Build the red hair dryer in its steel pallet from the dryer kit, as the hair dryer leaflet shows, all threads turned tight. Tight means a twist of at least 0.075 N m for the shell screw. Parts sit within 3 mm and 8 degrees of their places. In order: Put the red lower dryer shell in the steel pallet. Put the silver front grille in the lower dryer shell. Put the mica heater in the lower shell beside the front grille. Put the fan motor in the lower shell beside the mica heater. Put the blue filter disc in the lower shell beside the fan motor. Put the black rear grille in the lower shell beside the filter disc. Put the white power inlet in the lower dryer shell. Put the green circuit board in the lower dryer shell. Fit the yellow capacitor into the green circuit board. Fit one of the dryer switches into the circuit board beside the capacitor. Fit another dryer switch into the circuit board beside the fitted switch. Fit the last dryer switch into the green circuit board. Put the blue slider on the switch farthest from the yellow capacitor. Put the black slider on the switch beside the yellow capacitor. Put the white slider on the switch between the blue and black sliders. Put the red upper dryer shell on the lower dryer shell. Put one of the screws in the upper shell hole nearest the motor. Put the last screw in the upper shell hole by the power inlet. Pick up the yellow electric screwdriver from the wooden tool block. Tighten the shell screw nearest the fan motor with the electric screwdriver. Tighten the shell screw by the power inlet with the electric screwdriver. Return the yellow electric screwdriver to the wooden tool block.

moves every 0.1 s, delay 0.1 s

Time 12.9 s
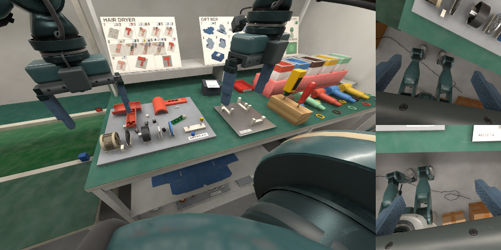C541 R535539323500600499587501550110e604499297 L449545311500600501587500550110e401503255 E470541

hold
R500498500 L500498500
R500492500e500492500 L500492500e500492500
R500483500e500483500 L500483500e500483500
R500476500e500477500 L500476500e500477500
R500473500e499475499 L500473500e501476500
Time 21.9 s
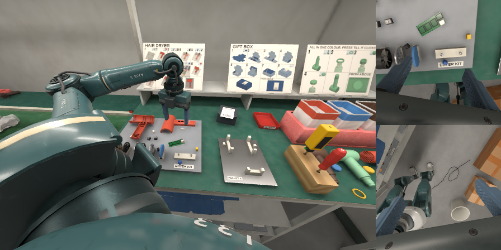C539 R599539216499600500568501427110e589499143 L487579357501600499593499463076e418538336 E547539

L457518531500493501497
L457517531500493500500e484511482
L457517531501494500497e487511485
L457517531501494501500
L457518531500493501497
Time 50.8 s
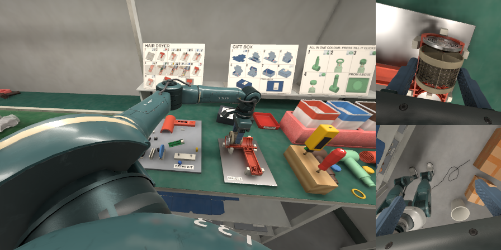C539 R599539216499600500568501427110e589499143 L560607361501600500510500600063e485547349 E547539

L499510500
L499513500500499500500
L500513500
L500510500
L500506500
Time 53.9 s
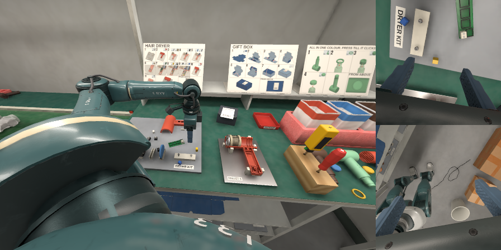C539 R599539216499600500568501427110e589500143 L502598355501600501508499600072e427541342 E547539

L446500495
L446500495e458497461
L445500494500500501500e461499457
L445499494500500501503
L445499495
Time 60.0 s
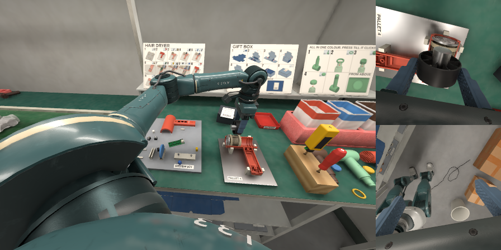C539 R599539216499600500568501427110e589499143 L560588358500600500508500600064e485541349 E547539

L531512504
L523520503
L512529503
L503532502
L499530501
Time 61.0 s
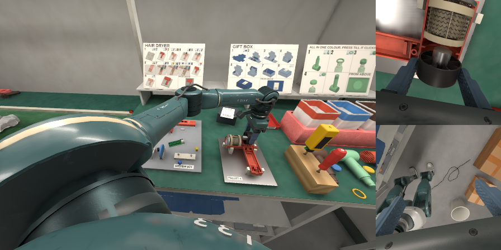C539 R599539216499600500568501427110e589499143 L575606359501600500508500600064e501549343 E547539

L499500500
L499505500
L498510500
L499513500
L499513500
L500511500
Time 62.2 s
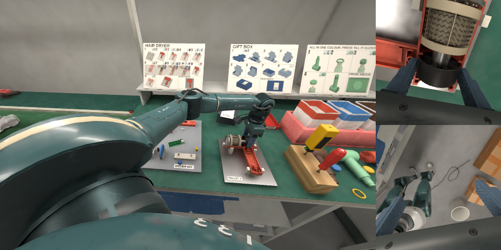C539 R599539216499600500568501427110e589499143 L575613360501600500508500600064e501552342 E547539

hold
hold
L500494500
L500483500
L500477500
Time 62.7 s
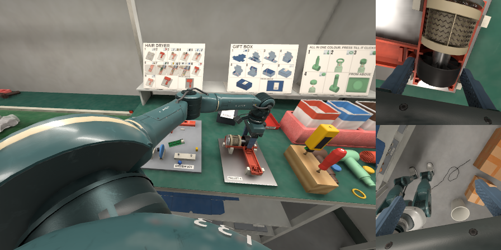C539 R599539216499600500568501427110e589499143 L575611359501600500508500600073e501552342 E547539

L500478500
L498482500
L493482499
L483485498
L471488497
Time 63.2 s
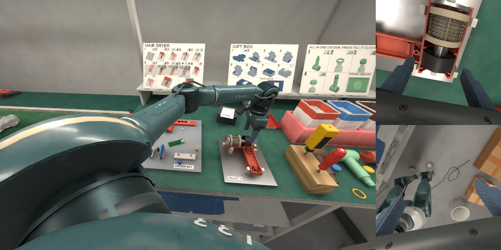C539 R599539216499600500568501427110e589499143 L572601359501600500508499600073e499547344 E547539

L460492496
L451497494
L447500493
L445500493
L445500493
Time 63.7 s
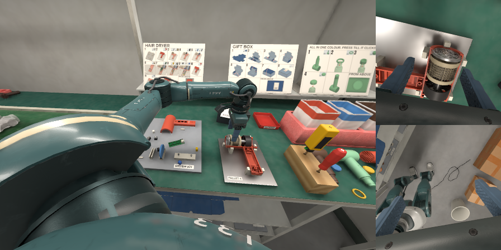C539 R599539216499600500568501427110e589499143 L549598357502600501508499600073e476546351 E547539

L445501493499501501500
L444501493
L445500493
L445500494
L445500494
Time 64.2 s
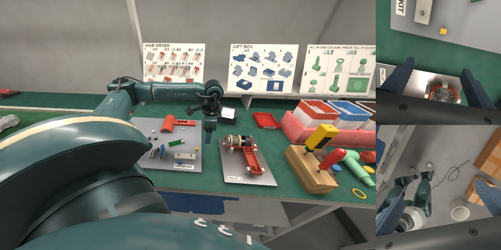C539 R599539216499600500568501427110e589499143 L520598353501600501509499600073e447545350 E547539

L445500493
L445500493
L445500493
L446500494
L450501494499500501500
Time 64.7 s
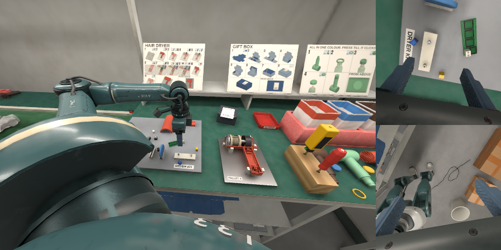C539 R599539216499600500568501427110e589499143 L491598350501600501509499600073e419541337 E547539

L457502495e467493468
L466508496
L474516497
L482522498
L492523499
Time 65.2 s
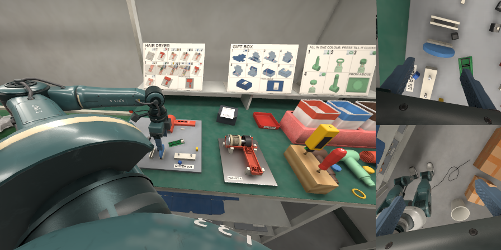C539 R599539216499600500568501427110e589499143 L472603348501600500509500600073e403537321 E547539

L498517500
L500508500
hold
hold
hold
L501507501
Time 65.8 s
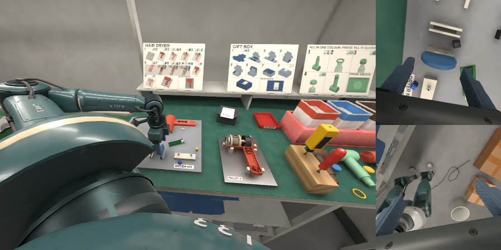C539 R599539216499600500568501427110e589499143 L471609348500600500509500600073e403536321 E547539

L501514501500500499500
L501518500
L500516499
L500510500
L500504500
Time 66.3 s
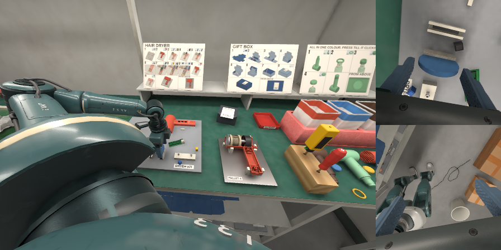C539 R599539216499600500568501427110e589499143 L472615348501600500509500600073e404536322 E547539

hold
hold
L500500500500500500460
L500500500500500500460
L500500500500500500460
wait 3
L500500500500500500460
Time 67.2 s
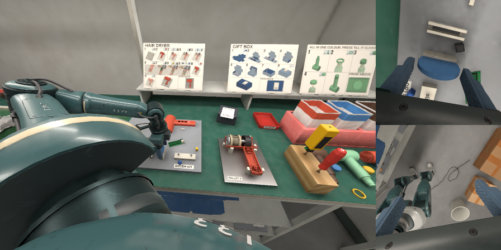C539 R599539216499600500568501427110e589499143 L472616348501600500509500600070e404536323 E547539

L500500500500500500490
L500500500500500500490
L500500500500500500490
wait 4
L500488500
L500476500
L501466500
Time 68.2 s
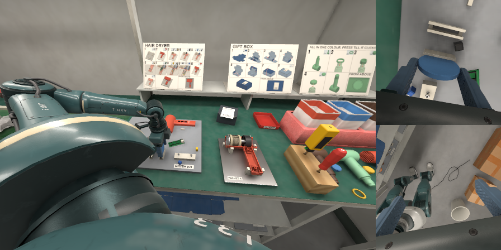C539 R599539216499600500568501427110e589499143 L472613348501600500509500600063e404536322 E547539

L503462500e496503495
L504460501
L506462501
L514467502
L526474503
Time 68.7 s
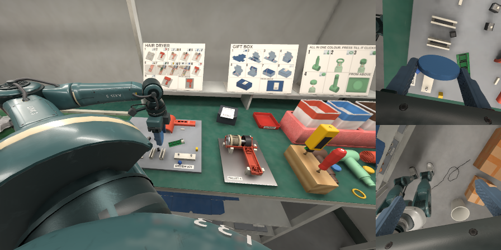C539 R599539216499600500568501427110e589499143 L474593348501600500509500600063e402537320 E547539

L538486504
L546496505
L552501506
L554501506
L555500506
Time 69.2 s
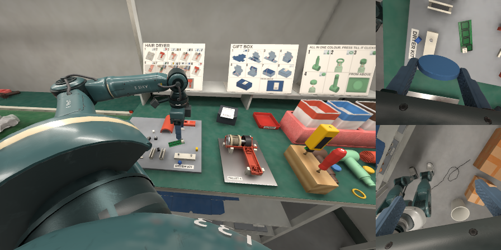C539 R599539216499600500568501427110e589499143 L496588350501600499509501600063e419540337 E547539

L554500506e551503526
L554500506
L555500506
L554501505501500500500
L554501506
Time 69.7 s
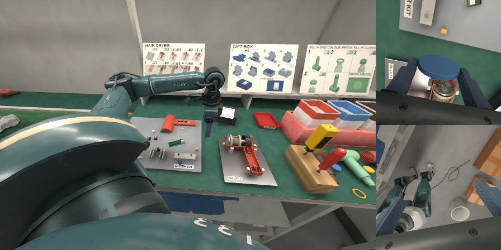C539 R599539216499600500568501427110e589499143 L525588353501600499509501600063e447542350 E547539

L554500506
L554500506
L555500506
L555501507
L553500507
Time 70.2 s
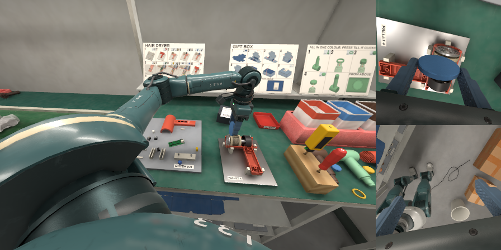C539 R599539216499600500568501427110e589499143 L554588356500600500509500600063e476543351 E547539

L552501506
L545502506
L537505505
L527513504
L519523504
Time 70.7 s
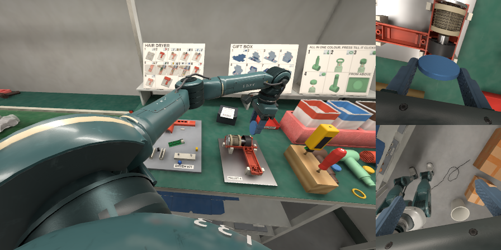C539 R599539216499600500568501427110e589499143 L577589358500600500509500600063e502542343 E547539

L510530503
L503532501
L500529501
L499523501
L499513500
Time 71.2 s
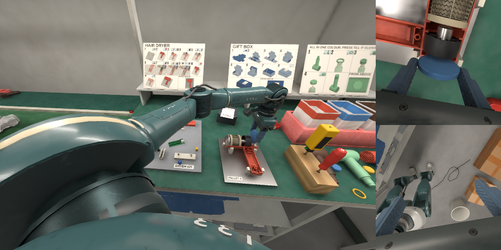C539 R599539216499600500568501427110e589499143 L581604359501600500509500600063e508548338 E547539

L500505500501500500500
hold
L500499500
L500500500
L500505500499499500500
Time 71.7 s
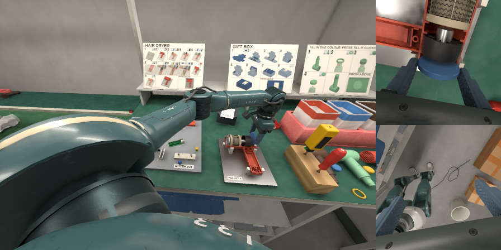C539 R599539216499600500568501427110e589499143 L581606359501600501509499600063e508549338 E547539

L499510499
L499513499
L500513500
L500510500
L500507500
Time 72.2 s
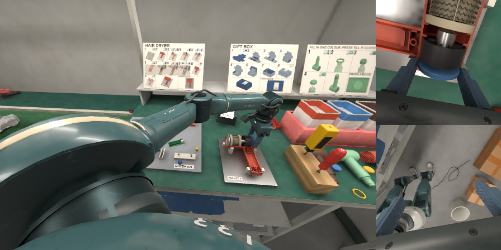C539 R599539216499600500568501427110e589499143 L581612359501600500508500600063e509552338 E547539

hold
hold
hold
L500500500500500500510
L500500500500500500509
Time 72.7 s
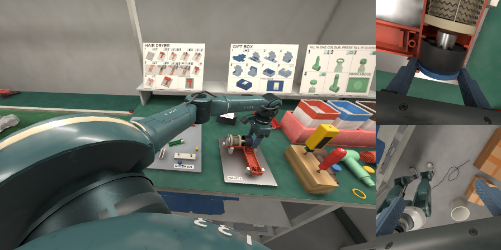C539 R599539216499600500568501427110e589499143 L581613359501600500508500600064e509552338 E547539

hold
hold
L500494500
L500483500
L500477500
L500479500
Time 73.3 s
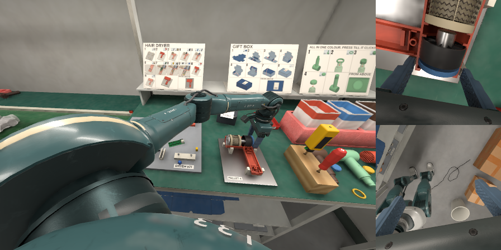C539 R599539216499600500568501427110e589499143 L581610359501600500508500600072e508551338 E547539

L497483500
L492482500
L482484499
L470488498
L459493498
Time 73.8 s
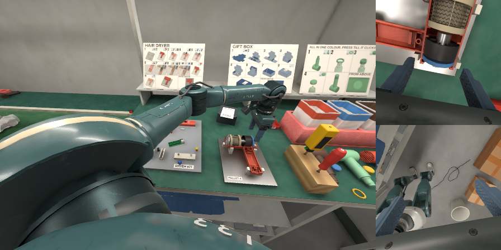C539 R599539216499600500568501427110e589499143 L577600359501600500508500600072e503547342 E547539

L450497498
L445500497
L443501497
L444501497
L445500497
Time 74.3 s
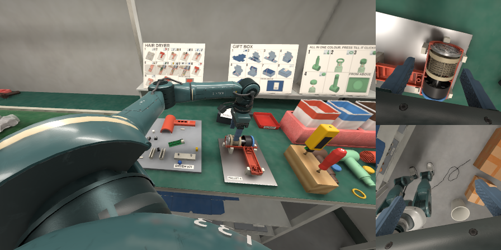C539 R599539216499600500568501427110e589499143 L552598357501600501508499600072e476547351 E547539

L444500497
L444500497
L444500497
L444500497499501501500
L443501497
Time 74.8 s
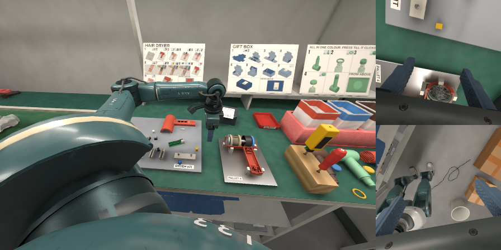C539 R599539216499600500568501427110e589499143 L523598356501600501508499600072e447546350 E547539

L444501497
L444500497
L444500497
L445500497
L444500497
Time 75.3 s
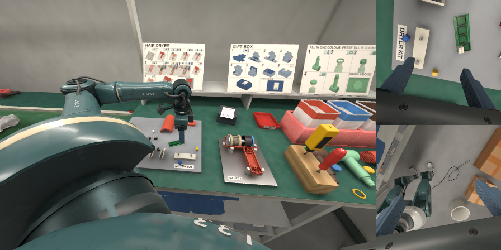C539 R599539216499600500568501427110e589499143 L493598355501600500509499600072e419541337 E547539

L444499497e461488459
L445499497e464490456
L445500497499500500503e469490455
L445500497e474490455
L444500497e479491456
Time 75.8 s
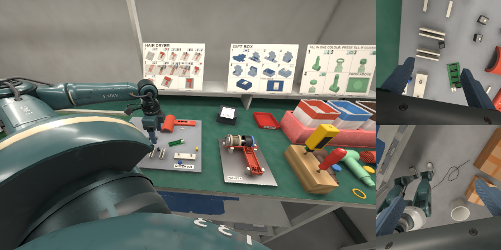C539 R599539216499600500568501427110e589499143 L464598353501600500509500600075e399535315 E547539

L444500497e483492457
L449500498e488493463
L456502498e492495470
L465507498500501501500e494497477
L472516498
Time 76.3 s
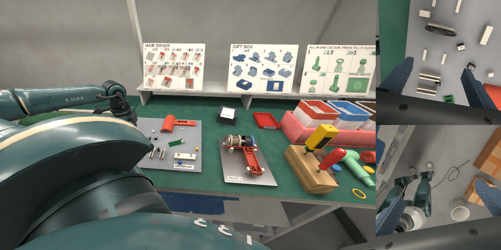C539 R599539216499600500568501427110e589499143 L436599352501600500509500600075e391531294 E547539

L482522499
L492523500
L499517500
L500508500
hold
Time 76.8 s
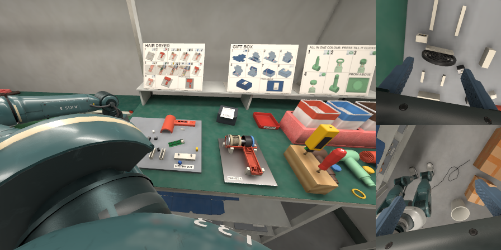C539 R599539216499600500568501427110e589499143 L428608351500600499510501599075e390531291 E547539

hold
hold
L501507501500499499500
L501514501
L500518500e500506504
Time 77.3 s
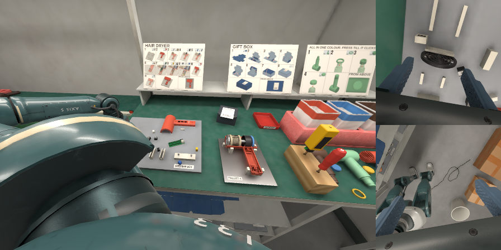C539 R599539216499600500568501427110e589499143 L428611352501600500509500600075e390531292 E547539

L500517500
L500511500
hold
hold
L500500500500500500460
L500500500500500500460
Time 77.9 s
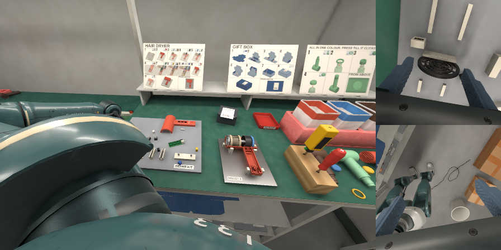C539 R599539216499600500568501427110e589500143 L428617352501600500509500600075e390533294 E547539

L500500500500500500460
L500500500500500500460
L500500500500500500490
L500500500500500500490
L500500500500500500490
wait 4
L500488500
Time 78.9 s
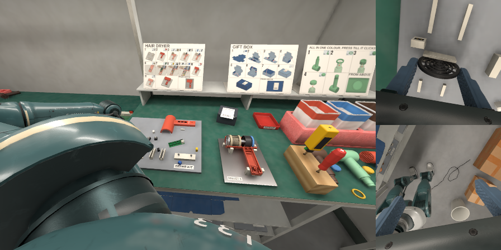C539 R599539216499600500568501427110e589500143 L428617352501600500509500600063e390533294 E547539

L501474500
L502464500e498495489
L503460500500500500500e499496491
L504459501e499496493
L507460501e500496498
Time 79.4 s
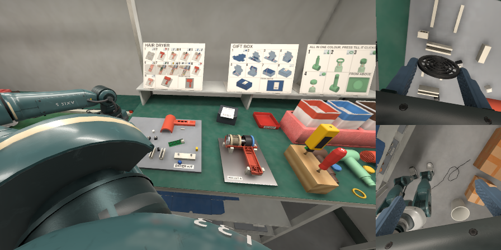C539 R599539216499600500568501427110e589499143 L429600352501600500509500600063e390530290 E547539

L518468501e501500507
L531478502
L544489503
L551497503
L556500503
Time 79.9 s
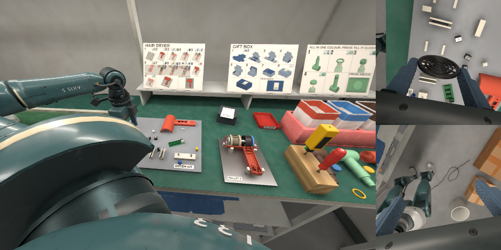C539 R599539216499600500568501427110e589499143 L444588353500600500509500600063e391530296 E547539

L557501503
L558501503
L558500503
L558500503
L558500503
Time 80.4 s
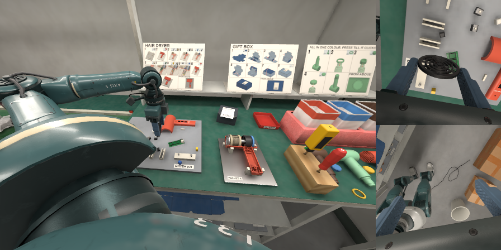C539 R599539216499600500568501427110e589499143 L474588354500600499509500600063e403534321 E547539

L558501503
L557501503501499499500
L558500503e550514533
L557500503e552510528
L558500503500500500500e555509524
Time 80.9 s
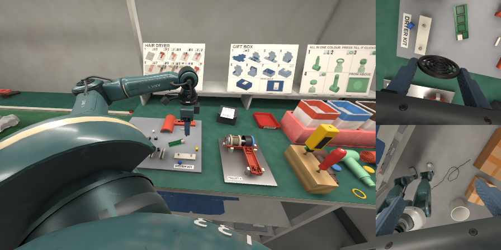C539 R599539216499600500568501427110e589499143 L505588355501600500508500600063e427543342 E547539

L557500503e557507519
L557500503
L558500503
L557501503
L557501503
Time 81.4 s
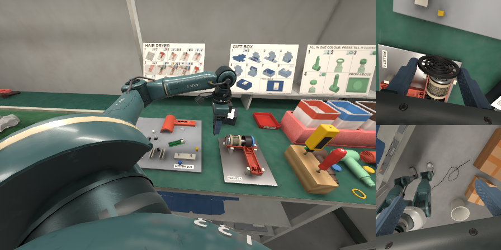C539 R599539216499600500568501427110e589499143 L535588357500600499508501600063e458546352 E547539

L557500503
L558500503
L558500504
L557500504501500499500
L550502504
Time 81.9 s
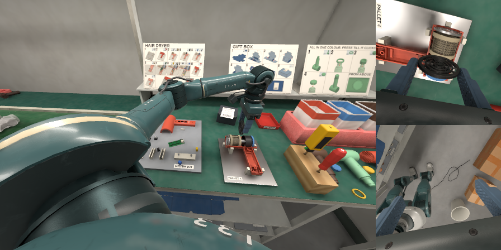C539 R599539216499600500568501427110e589499143 L565588358500600499508501600063e489546348 E547539

L541504503
L532512503
L524521503
L513530502
L504533502
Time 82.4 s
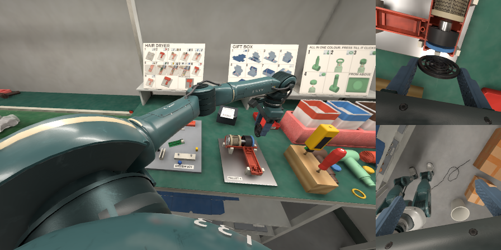C539 R599539216499600500568501427110e589499143 L584594359501600500508500600063e511545337 E547539

L499531502
L499525501
L500514500
hold
hold
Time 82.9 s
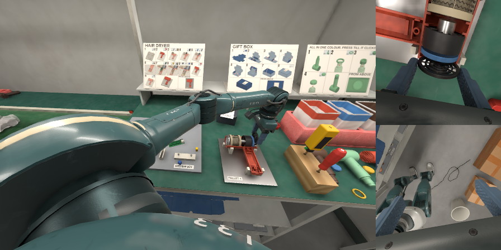C539 R599539216499600500568501427110e589499143 L584606359501600500508500600063e512551335 E547539

hold
L499505500
L499510499
L499513499
L499512500
L499511500
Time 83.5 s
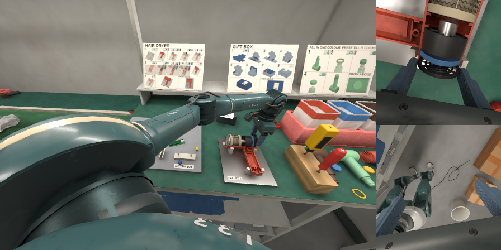C539 R599539216499600500568501427110e589499143 L584610359501600500508500600063e512553335 E547539

L500508500
hold
hold
L500501500500500500510
L500501500500500500509
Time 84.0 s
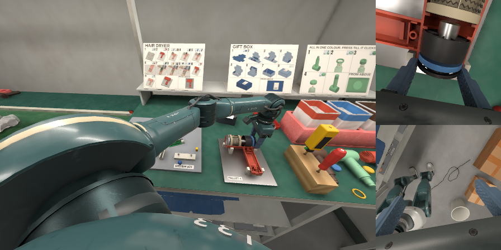C539 R599539216499600500568501427110e589499143 L584613359501600500508500600063e512554335 E547539

hold
hold
L500498500
L500488500
L500479500
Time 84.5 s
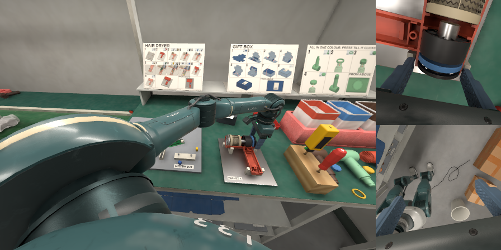C539 R599539216499600500568501427110e589499143 L584613359501600500508500600072e512554335 E547539

L500477500
L499481500
L495482500
L489483499500500501497
L477486498
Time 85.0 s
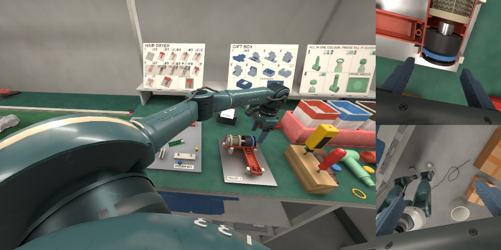C539 R599539216499600500568501427110e589499143 L582602359501600500508500600072e510549337 E547539

L465490496
L454495496
L448499495499500500495
L444501494
L444501494
